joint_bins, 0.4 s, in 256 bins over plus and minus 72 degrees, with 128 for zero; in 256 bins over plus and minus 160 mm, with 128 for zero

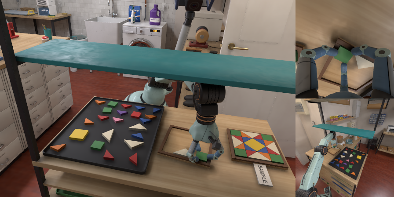R joints 42 45 31 12 92 117, 527 -406 18, 5 2 -100, -92 -39 -6, 40, tips 0 -28 132, 25 12 133, -26 12 132. Torso joints 50. Base. Camera 776 -973 547, -59 66 -47, 73 69 4

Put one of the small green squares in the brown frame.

128 128 128 128 128 128 80 128 125 128 137 131 131 119 131 131 128 128 128 128
